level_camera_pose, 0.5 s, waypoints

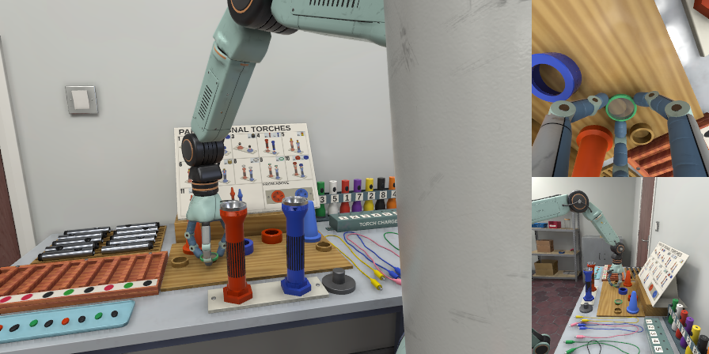R -143 323 707, 0 100 0, -81 0 -58, 41, tips 0 -27 147, 25 15 147, -25 15 147. Base. Camera 351, -1 19 98, 100 3 0
R464581427500600500419500442041t500500500i500500500m500500500 B500500500

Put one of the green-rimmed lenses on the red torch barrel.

R464577427500600500419500442025t500506497i493496497m507496497
